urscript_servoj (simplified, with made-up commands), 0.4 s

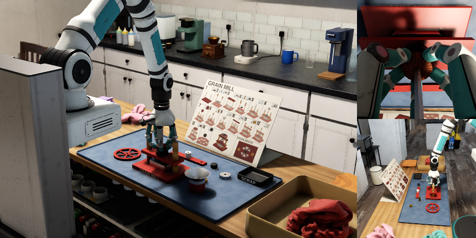R joints -5 44 115 0 21 -26, 516 45 117, 0 0 -100, 86 52 0, 37, tips 0 -25 147, 25 -7 147, 16 22 146, -16 22 146, -24 -8 147. Torso joints 880. Base. Camera -710 -1021 804, 73 59 -34, 63 -78 0
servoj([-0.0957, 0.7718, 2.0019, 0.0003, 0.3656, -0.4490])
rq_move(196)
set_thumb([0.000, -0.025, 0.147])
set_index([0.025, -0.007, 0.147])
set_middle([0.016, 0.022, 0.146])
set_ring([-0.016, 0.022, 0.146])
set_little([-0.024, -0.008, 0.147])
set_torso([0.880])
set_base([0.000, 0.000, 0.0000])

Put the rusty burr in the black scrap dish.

servoj([-0.0957, 0.6319, 2.0457, 0.0006, 0.4615, -0.4492])
rq_move(220)
set_thumb([0.000, -0.015, 0.143])
set_index([0.013, -0.004, 0.141])
set_middle([0.008, 0.011, 0.141])
set_ring([-0.008, 0.011, 0.141])
set_little([-0.010, -0.003, 0.140])
